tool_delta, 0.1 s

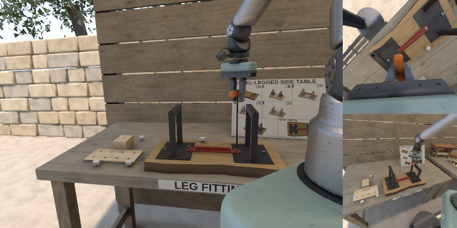R 226 121 740, 0 100 0, -67 0 75, 19. Camera 355, -1 22 98, 100 4 0

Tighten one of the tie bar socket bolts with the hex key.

R500500502500500500491
